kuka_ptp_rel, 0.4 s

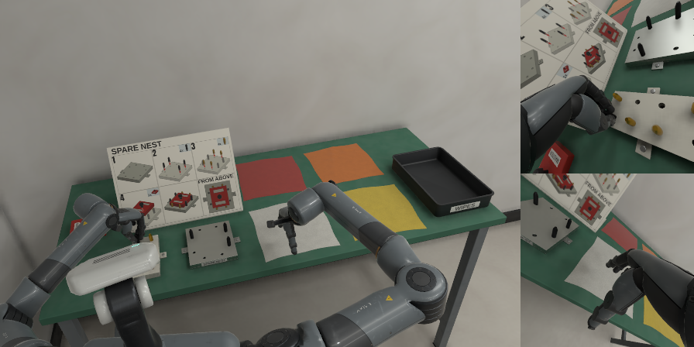R joints 64 92 -58 104 -94 56 -157, 571 -266 921, 0 0 -100, 99 17 0, 96, tips 17 -13 122, 29 106 123, 6 107 125, -18 107 121. L joints 45 54 -31 96 67 -70 4, 665 224 866, 0 0 -100, -84 54 0, 2, tips 16 -35 123, 24 -55 125, 6 -53 124, -13 -40 61. Torso joints 519. Base. Camera -315 -205 1778, 82 1 -58, -3 -100 -6

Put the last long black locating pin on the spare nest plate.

L: PTP_REL {A1 0.48, A2 0.11, A3 0.21, A4 0.04, A5 0.30, A6 -0.54, A7 0.10}
L: GRIP(0.0)
L: SET_ring({ring_x -0.1, ring_y -1.0, ring_z -1.8})
